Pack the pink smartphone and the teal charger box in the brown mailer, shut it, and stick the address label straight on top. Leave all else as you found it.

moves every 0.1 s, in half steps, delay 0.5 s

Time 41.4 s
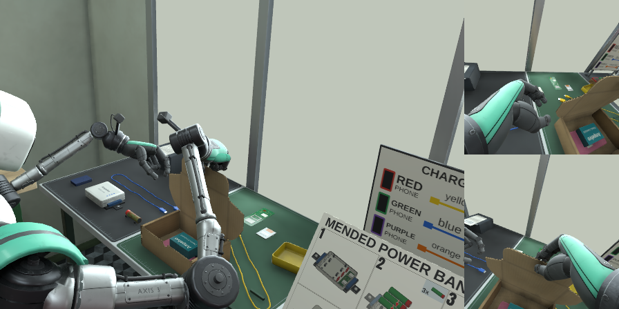C524 R489628513488590543570477568000t515538625i524554627m506553626r490540566l478539560e493636404 L454651549553564445428500431025t515473625i524433625m506433626r490460566l479461560e346657518

R486512484526500474500t502525488l500500498
R485514486526500474500r500500497l500500498
R485516488526500474500
R487518488528500474500r500501497l500501498
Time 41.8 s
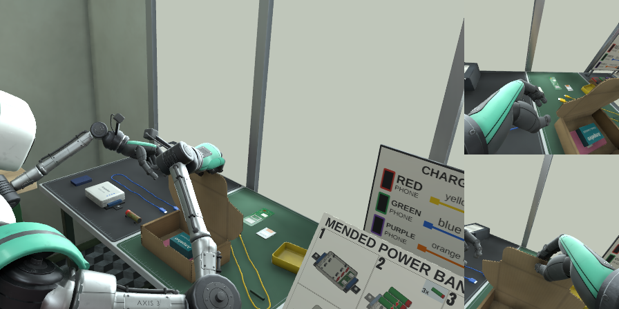C524 R487629512505581558563452561000t516541624i523554626m507552625r490540563l479539557e494641396 L454651549553564445428500431025t515473625i524433625m506433626r490460566l479461560e346657518

R489522489528500474500e484540465
R490522491526500474500e482538468
R492526492526500474500t501523489i498482492m496486492r499501498l500501498e477542471
R491528494526500472500e470546473
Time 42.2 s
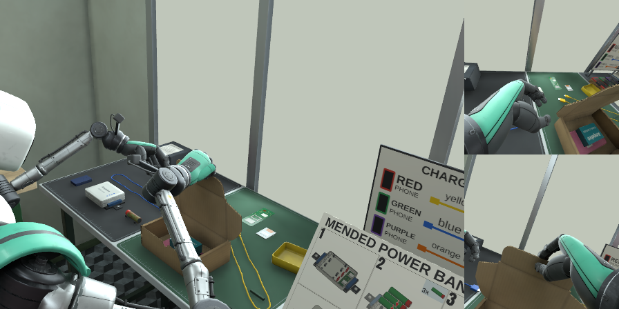C524 R484630509519566573551430550000t517542623i522555626m509552625r490540559l479539554e493649388 L454651549553564445428500431025t515473625i524433625m506433626r490460566l479461560e346657517

R491532494526500474500e469546475
R493534496525500476500t500523489m496485491r500502499l500501500e468542479
R496538499520500480500
R498538499514500485500
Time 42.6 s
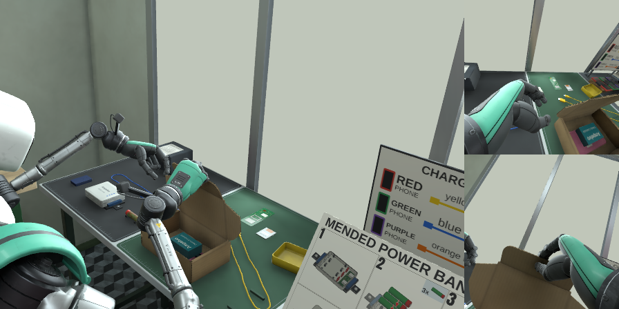C524 R482631506530546584536413534000t517542623i522556626m509553625r490541557l479540552e489657382 L454651549553564445428500431025t515473625i524433625m506433626r490460566l479461560e346657517

R502538501506500491500
R504536501
R502534501500500500500t501512496i500491497m501492497
R501534498t501501499i500501500m500499500
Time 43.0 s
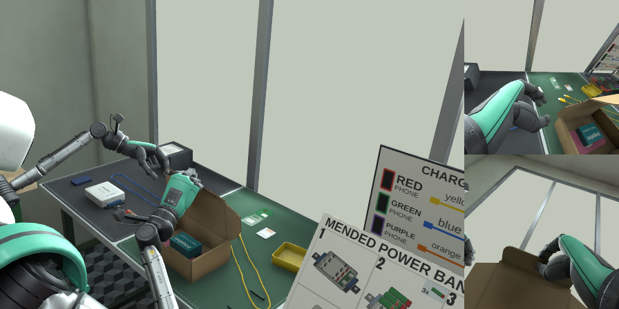C524 R480634505536526590520404519000t516543623i521555626m506553625r490542556l478542551e485664378 L453651549553564445428500431025t515473625i524433625m506433626r490460566l479461560e346657517

R501534498t501501499i500503500m499500500
R503534503t501501499i500503500m499500499
R507534506t501500499i499502500m500498498
R509534506t501499500i499502500
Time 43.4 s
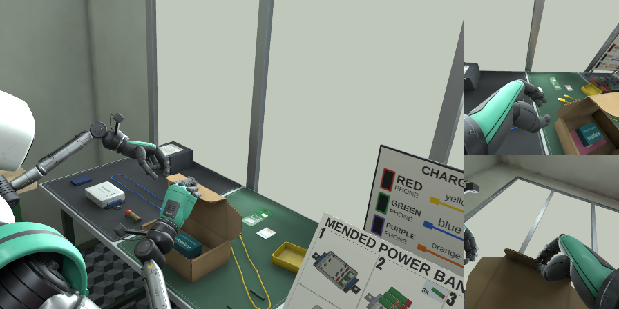C524 R479639504537519591514402514000t514541624i521553625m504554625r490543556l478542551e481667376 L453651549553564445428500431025t515473625i524433625m506433626r490460566l479461560e346657517

R509534506t501491500i500508499m500499496r500498504l501498502
R508532508t501483500i501515499m501503495l500499503
R508528508t500483500i502512499m501502494r500498507l501498505
R507520506t500491501i502506500m502502497l500500504
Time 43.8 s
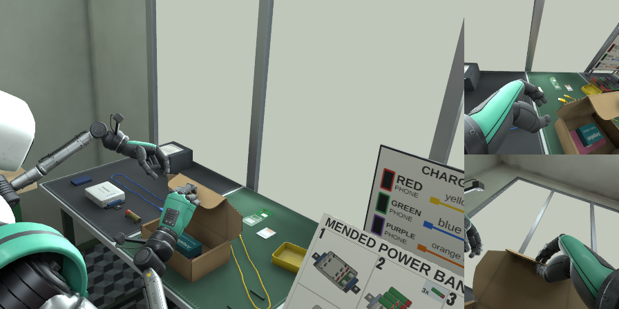C524 R479645504537518591514402513007t514539623i522558626m504565628r490543556l478542551e479669375 L454651549553564445428500431025t515473625i524433625m506433626r490460566l479461560e346657518

R503516503t500498501r500500504l500500502
R501514502m501496499r500500502l500500502
R490508491t500501500m500494499r500500502
R470502471m500492499r500500502e498500477
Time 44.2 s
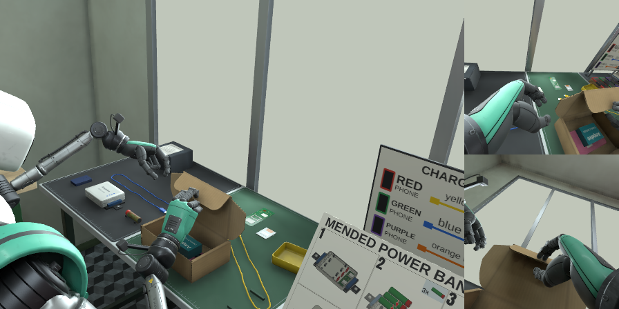C524 R481651505537518591514402514033t515524624i522571625m505574625r490541560l478540554e479670375 L454651549553564445428500431025t515473625i524433625m506433626r490460566l479461560e346657518

R459496452497504503500l501500501e496500462
R459490437494506507500m500493500e493500455
R477488438489510511500m500498501l500500501
R507488448483516516500m499502502l500499501
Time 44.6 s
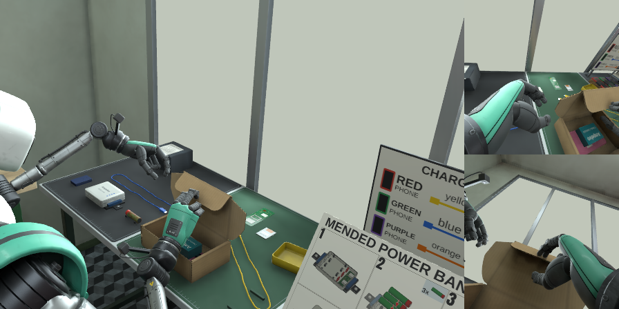C524 R480652505537518591514402514037t515522624i523572625m507576624r490541565l478540558e478671375 L454651549553564445428500431025t515473625i524433625m506433626r490460566l479461560e346657518

R532488459480522520500
R543490464478522521500
R544492466478522521500m500501500
R546492469478522519500e515484500
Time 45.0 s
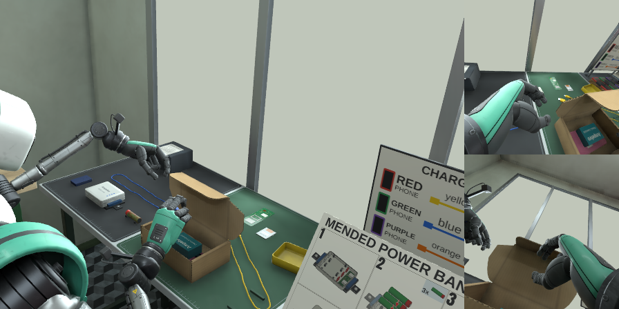C524 R472651493540525588520404518032t515522624i523572625m507568624r490541566l479540559e477670366 L454651549553564445428500431025t515473625i524433625m506433626r490460566l479461560e346657518

R546492469478522519500e517484505
R546490469478522521500e516486508
R547490469477520523500
R551492470479516525500
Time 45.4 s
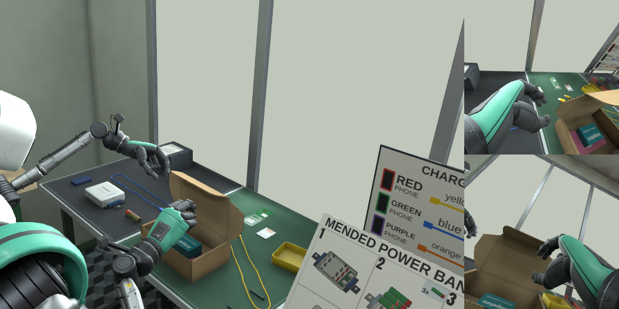C524 R480650485547542578536410527034t515522624i523572625m506571625r490541566l479539560e477669362 L454651549553564445428500431025t515473625i524433625m506433626r490460566l479461560e346657518

R554494475484510531500i500499500
R555496479489504534500
R554496485493498535500t500503500m500499500
R548498490497492534500t500507499i500498500m500497499r500500499l500500499
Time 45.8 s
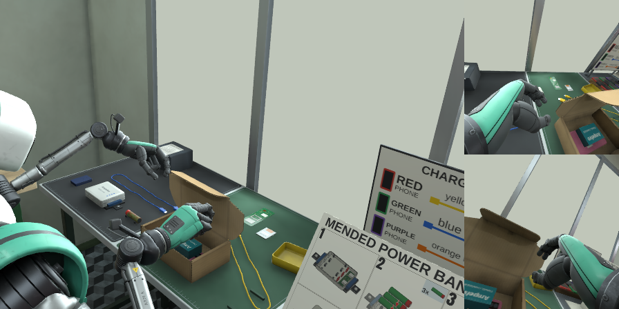C524 R491649477549563560556424534034t515522624i523572625m506571625r490541566l479539560e482665363 L454651549553564445428500431025t515473625i524433625m506433626r490460566l479461560e346657518

R545500493501488535500t500502500i500499500m500499500r500499500l501500500
R543500495503486534500t500498500e511468468
R542500497505486535500t500497500r500500501l500500501
R542500499508486533500t500498500
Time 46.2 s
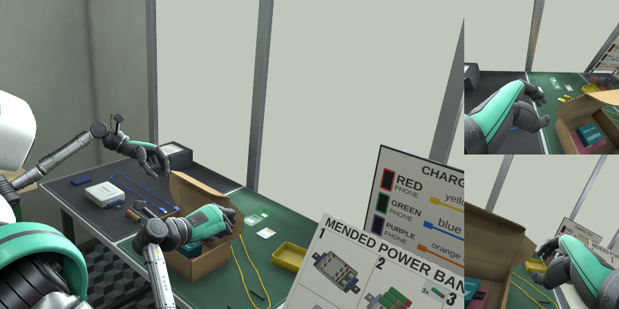C524 R500649472537577552571440537034t515522624i523571625m506571625r490541566l479539560e484661362 L454651549553564445428500431025t515473625i524433625m506433626r490460566l479461560e346657518

R539502502508484533500t500503500i500499500m500499500
R536504505506484533500t500508499i500497499m500497499r500500498l500501498
R535502509506482533500t500502500i500499500m500499500r500500499l501500500
R532502513506482531500t500498500
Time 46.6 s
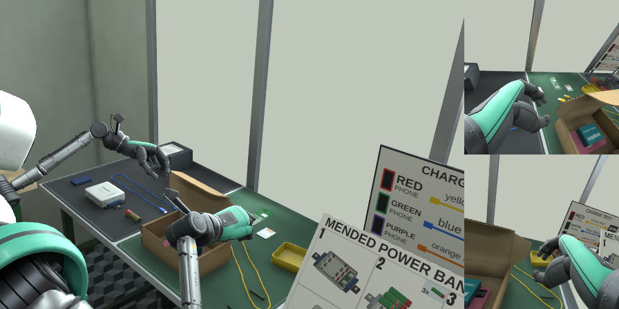C524 R510649471508583556581462545030t515524624i523570625m506570625r490540566l479539559e487654355 L454651549553564445428500431025t515473625i524433625m506433626r490460566l479461560e346657518

R529502516506480531500t500499500r500500501
R526504519504480530500t500505499i500498499m500498499r500500499l500500499
R521504522505480528500t500501500i500499500m500499500r500500501l500501500
R517504523504482526500t501508499i500496500m500495499r500500498l500500498
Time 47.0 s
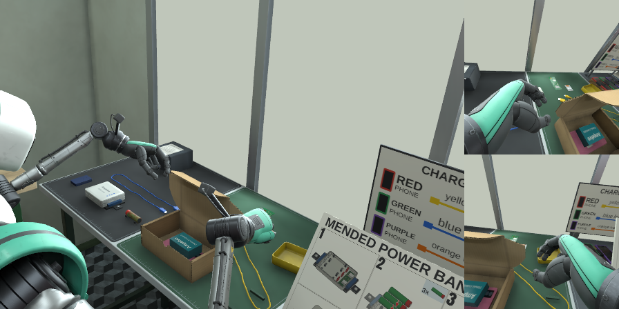C524 R516650472485580559582478552024t515529624i523568625m506568625r490540565l478539559e488651353 L454651549553564445428500431025t515473625i524433625m506433626r490460566l479461560e346657518

R512502518504486518500t501514496i499492499m500492498r500500497l500500497
R504500509t500498500i500501500m500500501r500500501l500500501
Rt499491502i501503501m500504502r500500502l500500502
Rl500500502
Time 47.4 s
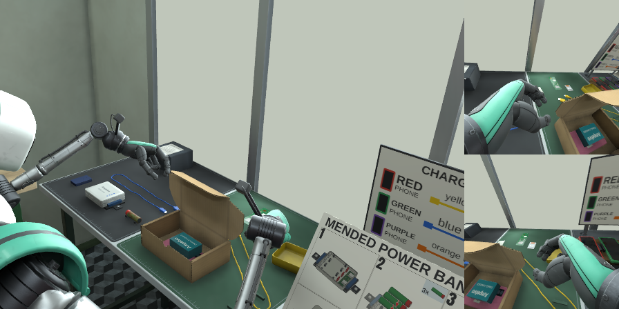C524 R522650476456569557576495565022t515530623i523567625m506567624r490540565l479539559e491652362 L454651549553564445428500431025t515473625i524433625m506433626r490460566l479461560e346657517

Rm500502500
R494500507 L508500494
R480500522 L524500481
R467500533 L533498469
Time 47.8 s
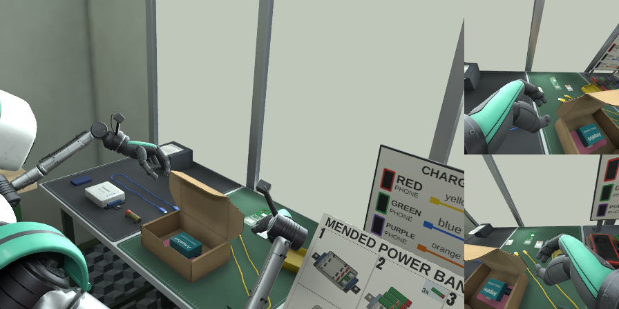C524 R523650479447564555572500570019t515532623i523566625m506565625r490540566l479539559e491653368 L454651549553564445428500431025t515473625i524433625m506433626r490460566l479461560e346657518

R461500537 L536496466
R464500534t500506500i500494500m500495500 L534498466t500495500i500505500m500506500
R469500531 L531500469
R477498523i500493500m500495500 L523500477t500495500i500505500m500506500
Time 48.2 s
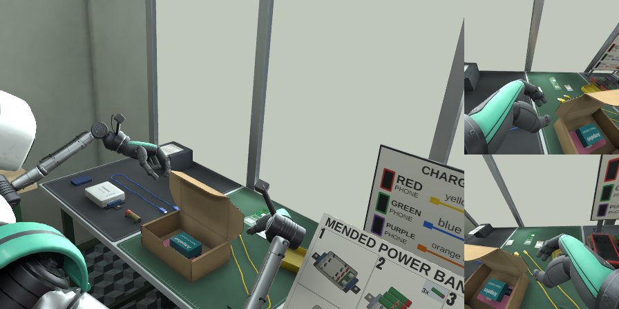C524 R522650480447565555572500569025t515527624i524567626m506567625r490540566l479539559e491653368 L455652548553564445428500431025t515473625i524433625m506433626r490460566l479461560e346657517

Rt500504500i500493500m500495500 Lt500495500i500506500m500506500
R498500501t500504500i500493500m500495500 Lt500495500i500505500m500506500
Rt500504500i499493499m500495500 Lt500495500i500506500m500506500
Rt500505500i499494499m500495500 Lt500495500i500506500m500506500
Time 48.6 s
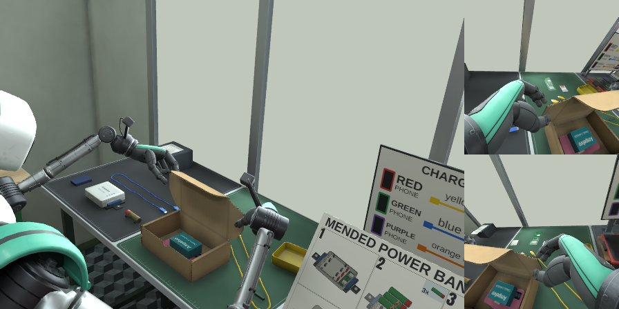C524 R515651487447565555572500569020t515529624i524564626m506565625r490540566l479539559e491654372 L462651541553564445428500431020t515471625i524436626m506436626r490460566l479461560e350658517

Rt500505500i500498500m500495500 Lt500495500i500506500m500506500
Rt500505500m500495500 Lt500497499i500502499m500502499r500500499
Rt500505499i499496499m500498499 Lt501487495i498505497m499505496r500500498l500500498
R498500499499508502500t501515494i497490496m500494496r500500498l500500498 L499500498500490500500t502477489i497509495m499510493r500500497l500500497
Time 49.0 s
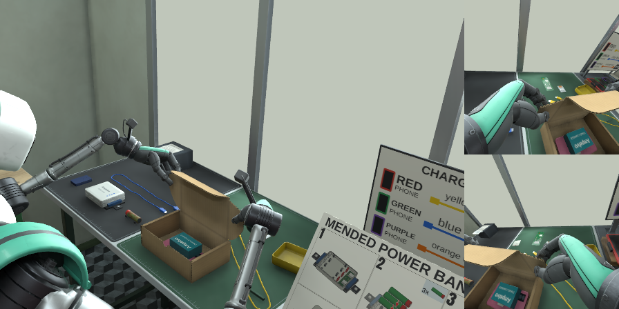C524 R512650490447565555572500569007t515535624i524556626m506558625r490540566l479539559e491655374 L465651539553564445428500431007t515465625i524442626m506443626r490460566l479461560e352659517

R497500497499522502500t503524488i496486493m499489493r500500497l501500497 L497500497500476500500t503473487i497511494m499512492r500500497
R495500495500532500500t503526487i496485493m499488493r500500497 L495500497500466500500t503475488i498511495r500500497l501500497
R492500492501536498500t503526487i497484493m499487493r500500497l501501497 L493498494500462500500i498512495m498514493r500500497
R490500491500538500500t503526488r500500497e494504482 L492498492499462502500r500500497l501499498
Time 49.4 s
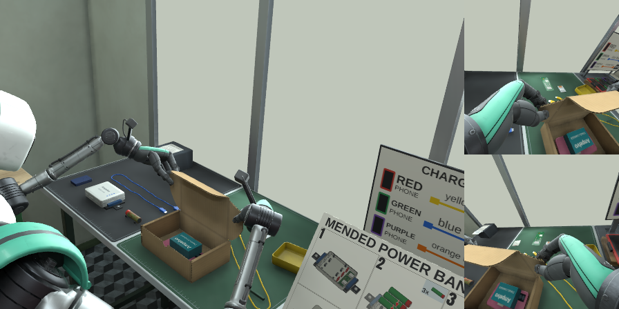C524 R513650490447565555572500569000t515538625i524554626m506554626r490540566l479539559e491655374 L464651539553564445428500431000t516462625i524447625m506447626r490460566l479461559e352659517

R488498491500538500500r500500497l500500498 L490500489499462502500i497511495m499515492r500500497l500500498
R486498492500538500500i492488495r500500497l500500498 L489502487500462500500
R483498493500536500500 L491502485500462500500t505474488i498509496r500499497l500500498
R483498493500536500500t503527488m496486492r500501497l500501498 L492504483499462502500
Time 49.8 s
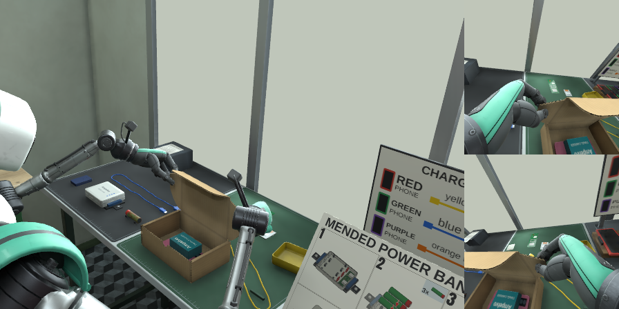C524 R512651489457564563583500556000t515541624i522552625m507553625r490540563l479539557e490656371 L464651539562564455442500419000t516460623i523448624m508447625r490460562l479461556e349660515

R483500495498538499500t504526488i496486494l500501498 L494504482499462502500
R480500497498536499500 L495504480499464502500m504515491r499499499l500499499
R476500498500534500500t505525488m495484491r499501499l500501499 L497504479499466502500
R473500501500530500500 L500502475498468501500
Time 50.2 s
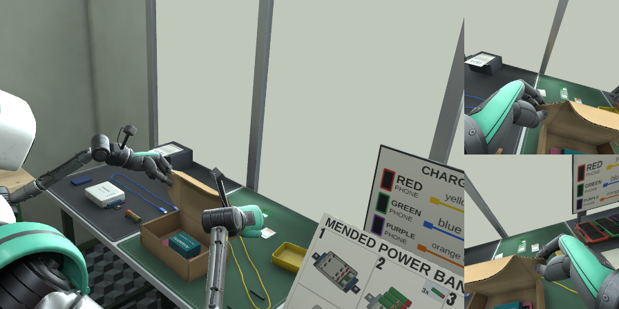C524 R510650488479564574596500527000t515540624i524551626m509554625r490540559l479540553e488659369 L463651537573564477470500405000t513461623i522450624m501447625r491460559l479461553e347664512

R472500505500526500500e493508542 L505502474498472501500t504475489r500499499l500499499e537508491
R473500509500520500500t505526488i492488494r500502499 L507502473499480502500
R475500510500514500500 L509502473499488502500t503476489i497512494r500498499
R475500510498508501500t503513495i497493497m497491496r500501500 L509500473500492500500t501487495i498507497m501507496r500499500
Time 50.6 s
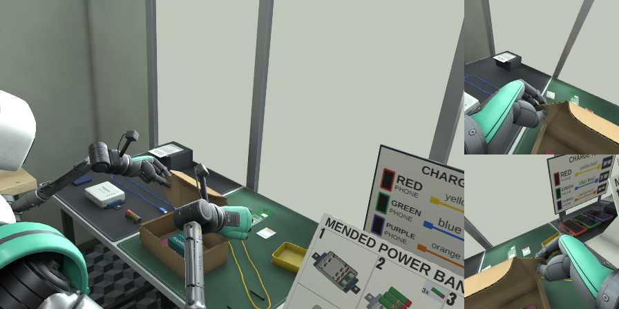C524 R507650486500564577600500500000t515541624i528550625m510554626r490541557l478541551e485663375 L461651534577564498496501400000t514460623i523449624m504447626r490459557l479460552e352668509

R473500507500504500500t501499500i504497499m500500501r500499500 L507500475500496500500t499500500i500501500m500499501r500501501l500501501
R473500507500502500500t501499500i504498499m500501500 L507500473t498500500i500501500m499497501
R473500509t500498500i502499499m501502500r500499500 L510500472498502501500t498501499i500501499m499496500r500501500
R474498514t499499500i500500499m501503500 L513502473t498501499i499502499m499496500
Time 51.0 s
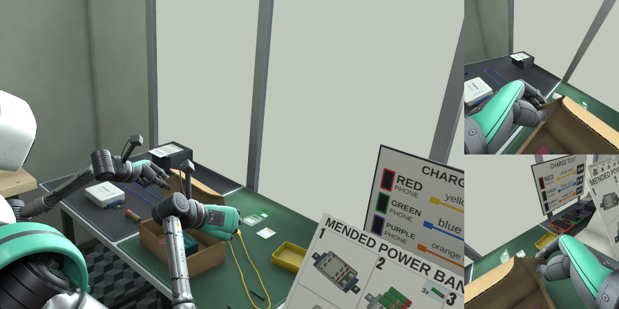C524 R504650486512564576599500485000t515541624i524551626m510554625r490542556l478542551e484664381 L461651530576564510513500401000t515460623i524447625m504448625r490458556l478459551e357669507

R477500515t499498500i500500499m501504500 L514502477t498501499i499503498m500497500
R487500509500494500500t498493499i500509499m499508499r500500503l501498502 L508502486499506502500t498505500i499499498m501492501r500500503l501500502
R500500500498490499500t498491500i496510499m499507500r500499503l501497503 L501504498499510502500t498506499i498501497r500501504l501501505
R512500493498484499500i495508499m498504500r500499507l500498505 L493502511499516502500t499506500m502495500
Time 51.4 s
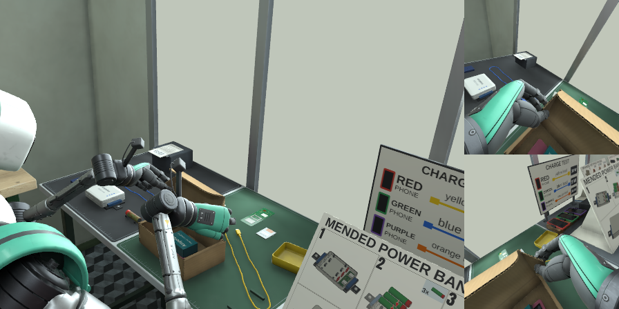C524 R499650487516564575598500480001t516538624i529554626m509555626r490542556l478542551e482666385 L462651526576564513517500401003t516463624i525442627m504447625r490459557l478460552e360670505

R521500489500480500500t500499500i494504498m498501500 L490500522500520500500t500502500r500501505
R527502491500476500500i495500499l500499503 L491500527500524500500t501499501i499502499m501499500r500500504l500500502
R531502494500474500500i499498501r500500502l501500502e518482449 L495500528500528500500r500500504e456486519
R528500487500474500500i501497501m499500500r500500502l501500502 L491500527500526500500l500500502e452484518
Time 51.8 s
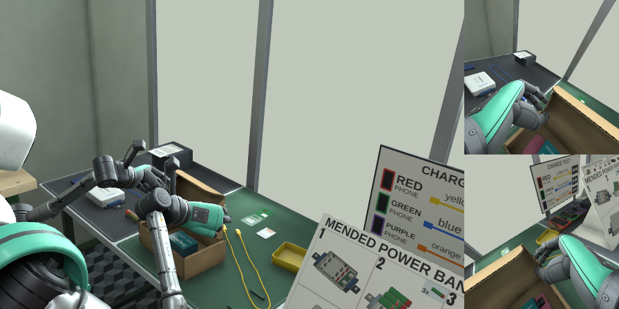C524 R496650489514564576598500481013t515533624i529561626m509561625r490541558l479540552e481666388 L463651523576564512516500401015t515468624i525435626m504440625r490459558l478460553e363671504

R523498475500478500500m499500500r500500502 L477500523500522500500i500501500r500500502
R517498467500478500500l500500501 L466498518500522500500i501500501
R514500462500474500500l500500501 L463498513500526500500l500500501
R520498470500474500500t500503500i500497500m500497500 L472498521500526500500t500498500i501501501m500502500
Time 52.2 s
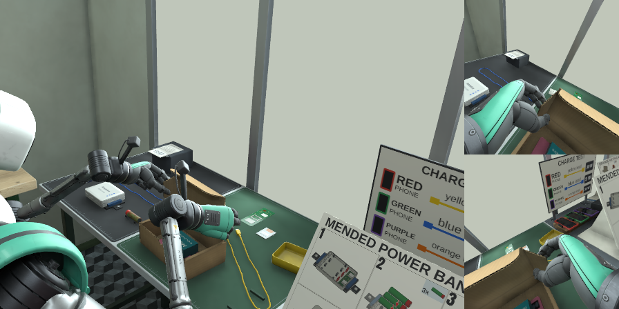C524 R501650487503564577600500496021t515529624i522567624m507564625r490540564l478538557e483665380 L461651528577564501501500400018t515471624i523437624m506437625r490460564l479461557e356670506

R537496485500476500500t500506499i500498500m500497499 L486496538500524500500t500495499i500499500m500502499
R547496504500476500500t500501500i500500501m500499500 L504494547500524500500t501486496i499504499m500507498r500500498l501500498
R544496520502476501500t500503500i500499500m500498500 L519496544500524500500t500498500i500501500m500501500r499500500l501500500
R532498529502482501500t501512496i499493498m500494498r500500498l500501498 L530498529501518498500t501493498i499505499m500504499r500500498l501500499
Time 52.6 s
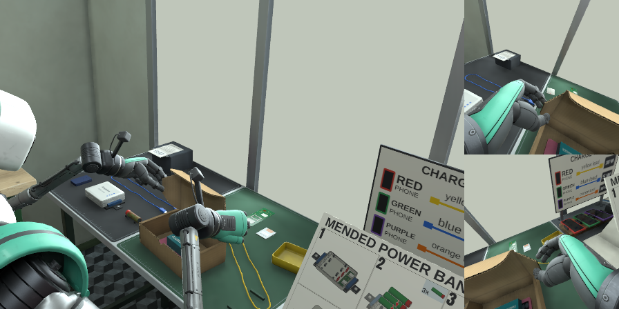C524 R505651482490565576599500514019t515530624i524564625m506564625r490540566l479539559e486661368 L456651532575565487483500401017t515470625i523437625m506437625r490460566l478461559e345667510

R514500533t500501500i500498500m500499500r499500500l500501500 L532498513t499507502i501500501m500498501r500500501l500500501
R502498525500498500500t501508498i499495499m500496499r500500499l500501499 L524498502500502500500
R497498512t499493503i501503501m500503502r500500501l500500501 L513498499500500500500
Rm500503501
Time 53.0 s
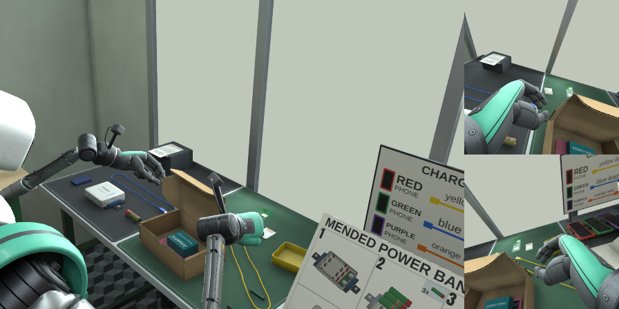C524 R512650480476565572595500532014t515533624i524563626m506561625r490540566l479539559e488656359 L455651539571565473465500406006t516461623i523439625m506441624r490460565l479461559e338663512

hold
Rt500497500
hold
R496500501500502500500 L501500498
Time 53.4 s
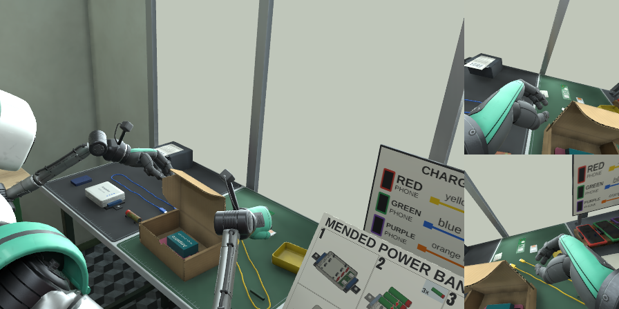C524 R514650485471564571592500538002t516540622i523558625m506557624r490540565l478540558e489655365 L460650541570565469459500409011t515466624i524440625m506440625r490460566l479461559e344661514

R471500499500508500500 L504500493500508500500
R445498498500514500500 L508498486500514500500
R447498498500512500500 L506496479500510500500
R463498500 L501498473
R472500505 L501500473500502500500
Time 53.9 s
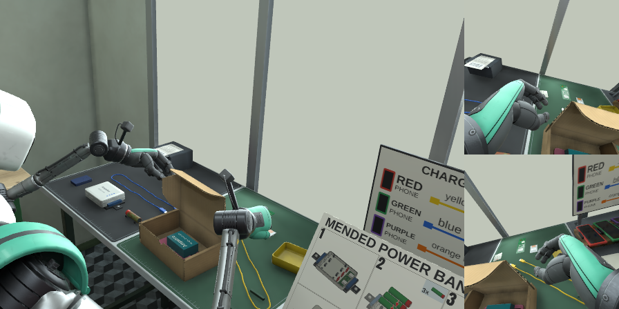C524 R514650485471564571592500538013t515533624i524561625m506561625r490540566l478539559e489656366 L460650541570564469460500409012t515467624i524439626m506440625r490460566l479461559e344661514

R473500507 L505500474
R476500512t501499501 L507500475
R478498513t501498501 L508500477
R482498512t502497501 L509500480t502502500
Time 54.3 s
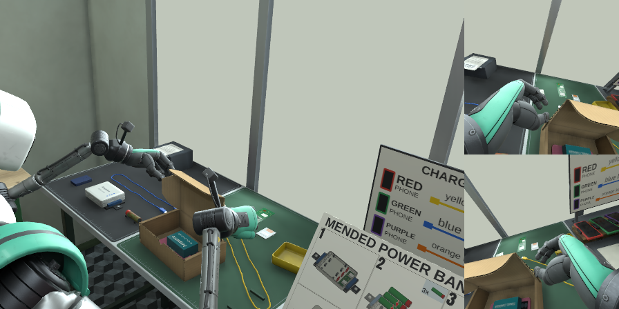C524 R506650485477564573595500531012t515533624i524561625m506561625r490540566l478539559e488658366 L462650539568564465454500411012t515467624i524439626m506440625r490460566l479461559e345661514

R486500513 L510498484
R492498508 L506498491t502503501
Rt502497501 Lt502503501
Ri500499500 Lt502503501
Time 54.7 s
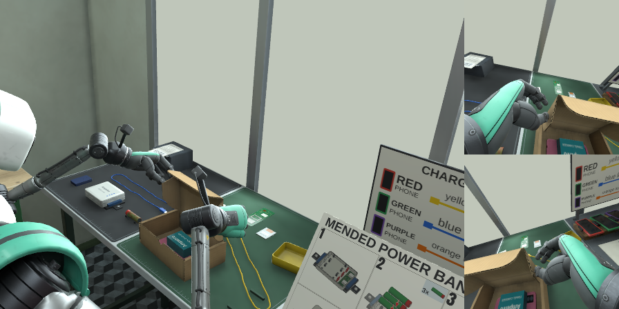C524 R501650487477564573595500531011t514535624i524561625m506561625r490540566l478539559e487660369 L462650533567565464453500412011t514466624i524439626m506440625r490460566l479461559e345663513

R495500503 Li500501499
Ri500498500 Lt502503501
hold
Lt501503501
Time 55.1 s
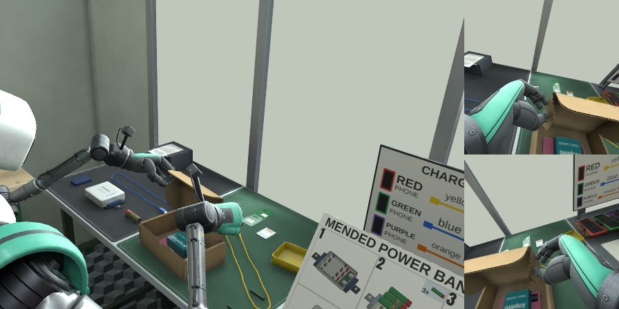C524 R499650489477564573595500530013t515533624i524562625m506561625r490540566l478539559e487660371 L464650531567565464453500412011t515466624i524439626m506440625r490460566l479461559e346663513

Lt501503501i500502500
Rt501497500i500499499m500501500 Lt501505501i500499500m500497500
R499500502500496500500t501491500i500506500m500507500 L500498500t501511500i500493500m500492500
R504498499t501484499i500513499m500512500 L499494504501506498500t501518500i500486500m500488500e496490507
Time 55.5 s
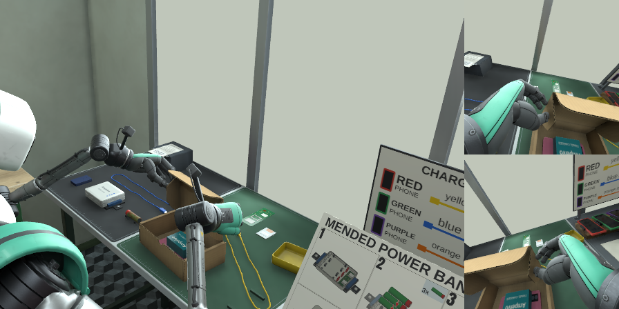C524 R499649489477564573595500530014t515532625i524562626m506561625r490540566l478539559e487660371 L464650531567565464453500411013t515467624i524438625m506440625r490460566l479461559e346663513

R508498500502490499500t501483499i500514499 L501494511501514496500t502517499i500487500
R511498505503482495500t501487499i500507500 L507496512503520495500t502513499i500494500
R512498509504472493500t501492500i500501501e510482484 L512498509506526493500t501507499i500500501
R511498511504466491500t501496500e513478489 L514498508508534494500t501503500i500502500
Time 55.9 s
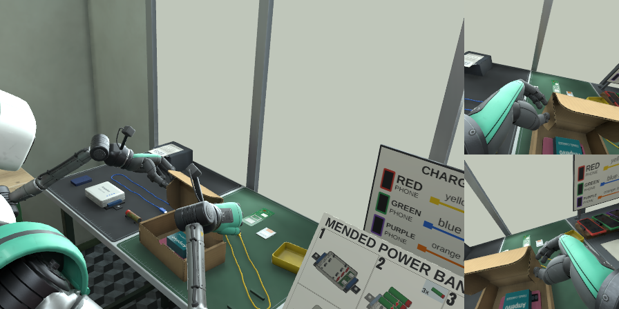C524 R499650489476564573595500531017t515530625i524563625m506563625r490540566l478539559e487660370 L464650530567565464453500412019t515470625i523437625m506436625r490460566l479461559e346663513

R511498513504464491500t501499500 L514498508508538494500t501499500
R509496515506464491500t501502501 L515498506508536494500t500496501
R507496512504464491500t501504501 L514496504510536494500t500495500
R503496511504464491500t500505501 L513496499509536496500t500494500
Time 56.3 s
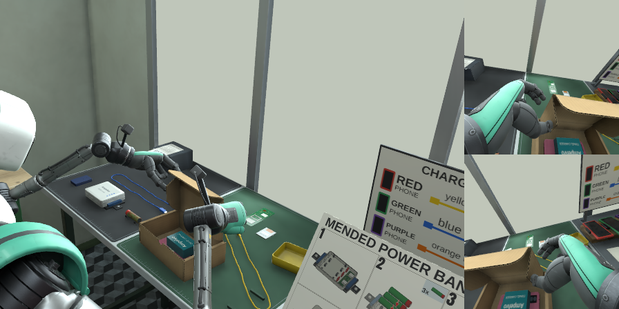C524 R500649490469564570590496543045t515514623i524575625m506573625r490540566l478539559e488658368 L465649532564563456441504419046t516487624i524425625m506427625r490460566l479461559e346661515

R497496510503462490500t500506500 L510496494509536496500t500494500
R492496506503464488500t500506500 L506496491510536494500t500494500
R486496498506472487500t500505500 L497498487512528493500
R480498491508484486500i500497499m500498499 L486498482513516489500t501496500
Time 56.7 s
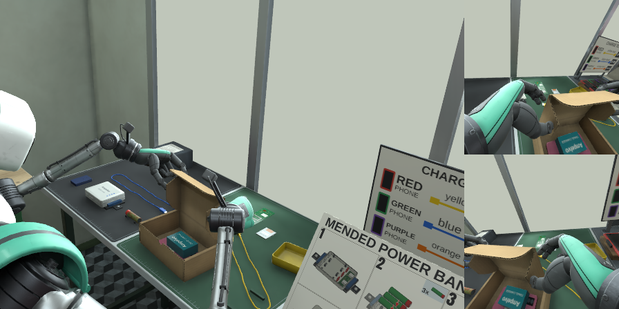C524 R501649492457564563577490563045t516513624i524574626m506573625r490540566l478539559e490655368 L467649533554564445424510436044t516487624i523427625m506427625r490460566l479461559e350659516

R477502486510494486500t501509499i500494499m500496499r500500498l501500499 L480502482513506489500
R477506484509498488500t501510498i500493499m500495499r500500497l501500497 L480506482511502489500
R477512484509500490500t501506499i500496500m500498500 L480512482509500488500
R479518484509500490500i500495499m500498500r500500497l501500497 L480518482507500489500
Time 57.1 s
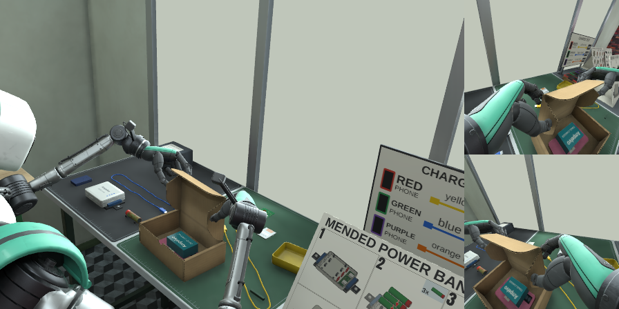C524 R500648493446567551555482582040t515519625i524574626m506573625r490540566l478539559e491653373 L468649531540567437409518461039t515481624i523427625m506427625r490460566l479461559e358656518

R479522484512500487500t501500500r500500497 L481522485509500488500
R481522485514500485500i500497500l500501498 L483520485512500485500
R479522484515500483500t500498500r500501499l500501500 L481520485515500483500t501499501
R479522484513500483500m500501501r500501501 L481520485515500481500
